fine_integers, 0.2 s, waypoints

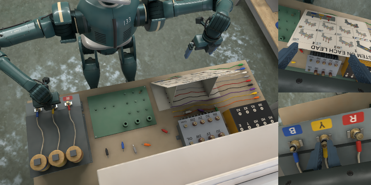R 339 -358 923, -9 0 -100, -4 100 0, 12. L 329 349 1182, 0 0 -100, 0 100 0, 110. Base. Camera 763 -141 1987, -35 20 -92, 25 96 11
33929,-35766,92296,573,-30479,40,1241,32934,34928,118168,-24,31407,-10,11000,0,0,0

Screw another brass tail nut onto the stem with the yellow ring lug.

33908,-35740,92117,-6731,-29765,429,756,32949,34896,118170,-26,31412,-10,11000,-4,2,0
